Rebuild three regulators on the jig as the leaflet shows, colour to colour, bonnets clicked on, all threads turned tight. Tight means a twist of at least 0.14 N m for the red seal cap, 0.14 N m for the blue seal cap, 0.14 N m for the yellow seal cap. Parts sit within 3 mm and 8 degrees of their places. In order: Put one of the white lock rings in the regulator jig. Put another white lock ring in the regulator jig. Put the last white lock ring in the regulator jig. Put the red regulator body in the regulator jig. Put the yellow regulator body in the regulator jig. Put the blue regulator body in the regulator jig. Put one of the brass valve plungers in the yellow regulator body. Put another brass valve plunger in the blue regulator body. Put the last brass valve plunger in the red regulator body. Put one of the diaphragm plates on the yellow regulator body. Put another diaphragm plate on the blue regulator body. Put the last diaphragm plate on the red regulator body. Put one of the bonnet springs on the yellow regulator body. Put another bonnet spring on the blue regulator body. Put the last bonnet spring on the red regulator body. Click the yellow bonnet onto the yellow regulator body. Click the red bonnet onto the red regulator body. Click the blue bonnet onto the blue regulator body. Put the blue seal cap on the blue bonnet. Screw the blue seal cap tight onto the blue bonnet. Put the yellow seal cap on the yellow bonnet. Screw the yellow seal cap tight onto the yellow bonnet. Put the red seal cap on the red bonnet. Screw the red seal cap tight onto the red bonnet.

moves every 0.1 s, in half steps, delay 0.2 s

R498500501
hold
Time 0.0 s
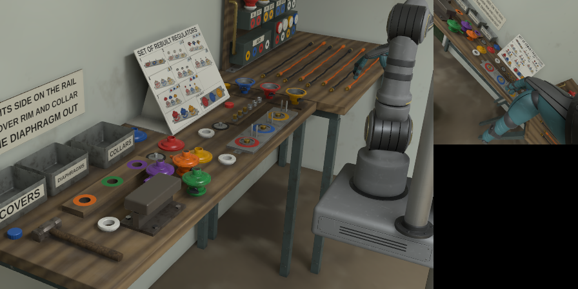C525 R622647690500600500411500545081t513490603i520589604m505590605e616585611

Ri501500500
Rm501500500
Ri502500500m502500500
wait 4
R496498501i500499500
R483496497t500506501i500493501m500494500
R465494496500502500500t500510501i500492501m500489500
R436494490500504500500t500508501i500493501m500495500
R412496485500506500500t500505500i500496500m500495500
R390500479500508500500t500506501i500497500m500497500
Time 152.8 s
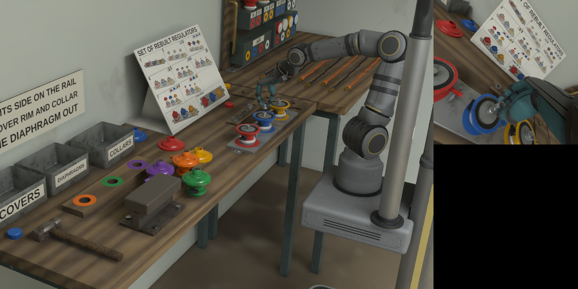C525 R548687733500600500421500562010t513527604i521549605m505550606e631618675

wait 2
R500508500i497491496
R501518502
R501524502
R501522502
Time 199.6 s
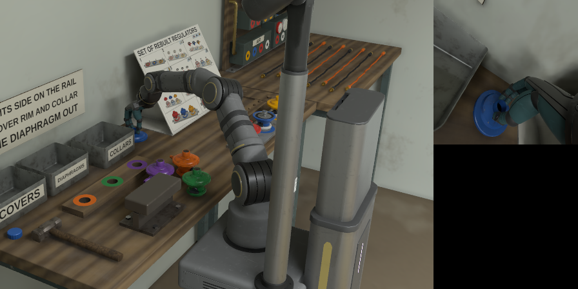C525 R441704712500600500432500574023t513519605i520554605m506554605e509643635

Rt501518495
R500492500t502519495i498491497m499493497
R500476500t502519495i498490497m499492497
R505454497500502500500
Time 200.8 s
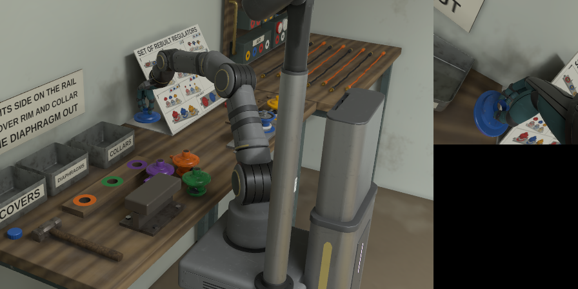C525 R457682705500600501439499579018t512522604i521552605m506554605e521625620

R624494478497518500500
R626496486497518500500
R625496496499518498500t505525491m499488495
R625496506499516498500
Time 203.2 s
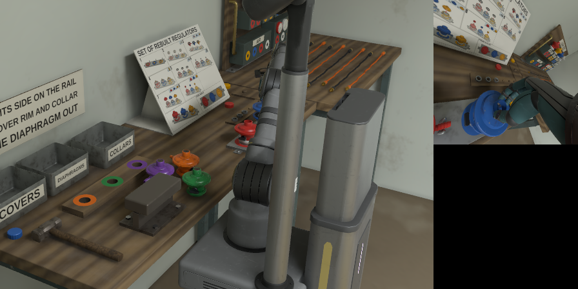C525 R548683733500600500479500598018t513522604i521553605m505553605e545634630

Ri496484494m500489496
hold
hold
R499510498501500502500
R499522498500500503500
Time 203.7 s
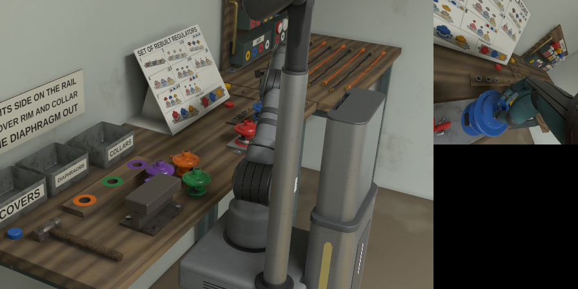C525 R548683733500600500479500598018t513522604i520553605m506554605e545635631

R499532498501500504500
R498532501
R498526501
R498518501
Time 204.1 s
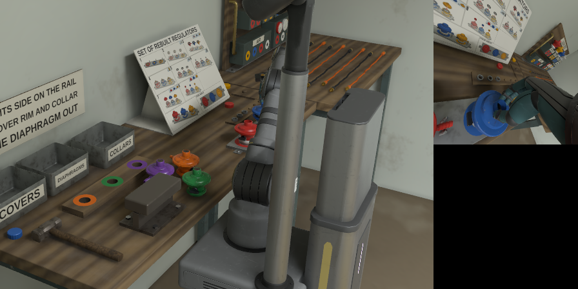C525 R548687733498600501479499598018t513522604i520553605m506553605e546635630

R499512498
Rt503518494i498487495m499493496
Rt503517495m499493497
R498500501
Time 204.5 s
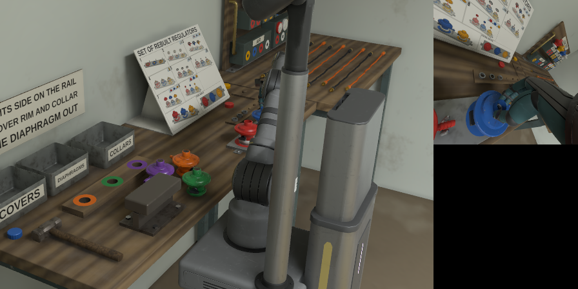C525 R548690733498600501479499598019t513522604i520553605m506553605e547635631

hold
hold
Rt502519494i499488496
hold
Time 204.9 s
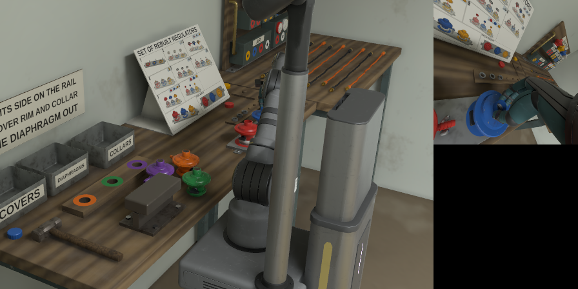C525 R548690733498600501479499598019t514521604i519553605m505553605e547635631

hold
R499506498t502521493i497487495
R497512500m500493497
R497516500
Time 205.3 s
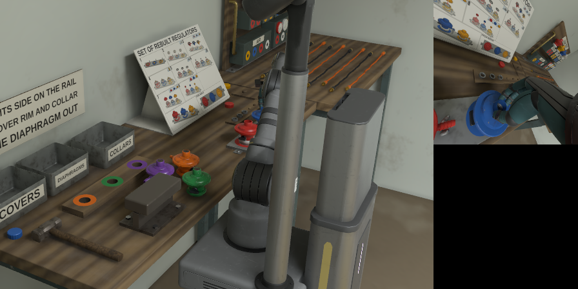C525 R548690733498600501479499598019t513522604i520553605m505553605e547635631

R498520501498500501500t502524492i498485494m500491496
R500522500t503526491i498484494
R500524500i498485494
hold
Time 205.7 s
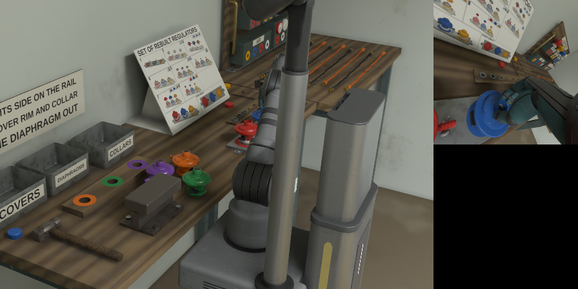C525 R548691733497600501480498598018t513521604i520552605m505553604e547635631

Rt502526490i498487496m500490496
R500514500
R500504500
R500496500
R498490501
R498488501
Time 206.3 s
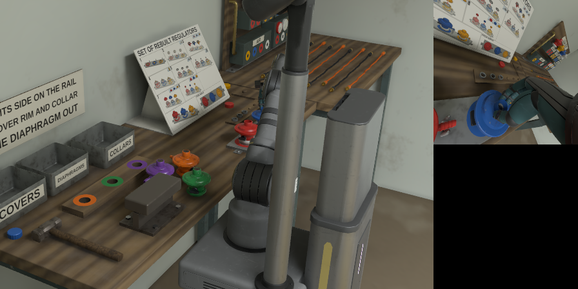C525 R548691733497600501480499598018t513522604i520553605m505553604e547635631

R497486500t502522492i498487495m500490496
Rt502518495i499489496m500492497
hold
R500498500
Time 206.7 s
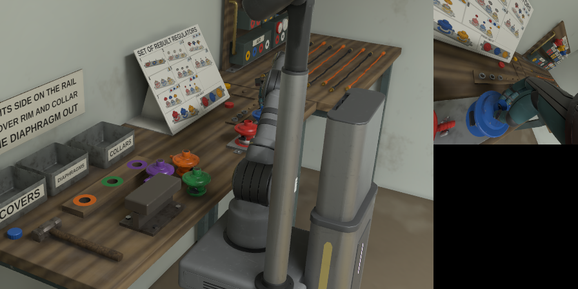C525 R548689733497600500479499598019t513522604i520553605m505553605e546635631

R500498500i498490497
hold
hold
R497502500502500499500
